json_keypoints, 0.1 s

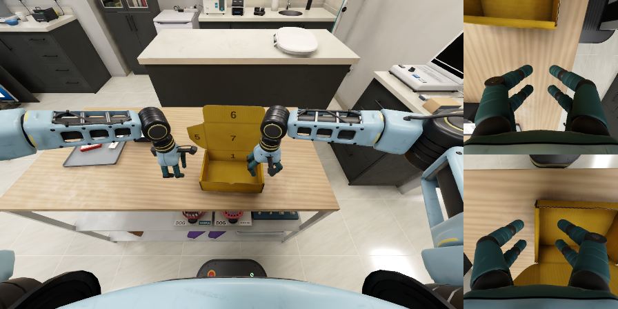R 442 -113 129, -1 0 -100, 0 100 0, 50, tips 19 -33 131, 19 33 131, -19 33 131, -19 -33 131. L 440 198 128, 1 0 -100, -100 -1 -1, 24, tips 19 20 131, 19 -20 131, -19 -20 131, -19 20 131. Base. Head 0 52. Camera 129 0 621, 61 0 -79, 0 -100 0
{"right": {"points": [442.1, -112.9, 248.6, 441.5, -147.6, 128.6, 441.5, -78.1, 128.6], "thumb": [18.9, -32.7, 130.7], "index": [18.6, 33.0, 131.1], "middle": [-18.6, 33.1, 131.0], "ring": [-18.6, -32.7, 131.0]}, "left": {"points": [439.4, 198.1, 247.9, 418.1, 197.5, 127.8, 462.0, 197.7, 128.0], "thumb": [18.7, 20.3, 130.9], "index": [18.6, -19.7, 131.2], "middle": [-18.6, -20.3, 131.3], "ring": [-18.6, 20.1, 130.8]}, "base": [0.0, 0.0, 0.000], "head": [-0.002, 0.909]}

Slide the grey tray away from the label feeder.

{"right": {"points": [442.0, -114.3, 248.3, 441.3, -149.2, 128.3, 441.3, -79.4, 128.3], "thumb": [18.9, -32.4, 130.7], "index": [18.6, 32.3, 130.3], "middle": [-18.6, 32.5, 131.2], "ring": [-18.6, -31.8, 130.5]}, "left": {"points": [439.2, 196.6, 248.1, 417.7, 196.0, 128.0, 462.0, 196.3, 128.2], "thumb": [18.7, 20.4, 130.9], "index": [18.6, -20.1, 131.3], "middle": [-18.6, -20.6, 131.2], "ring": [-18.6, 19.5, 130.3]}, "base": [0.4, 4.6, 0.000]}
